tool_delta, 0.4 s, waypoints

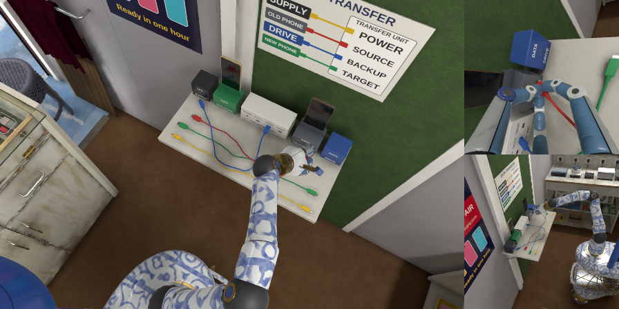R 247 1018 453, 60 67 43, -53 74 -41, 5, tips 0 -7 143, 12 2 145, -12 2 145. Base. Camera 1089, 1 91 41, 100 -1 0

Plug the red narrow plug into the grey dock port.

R470517516513466472495t500501499i488498494m512498494 B500500500
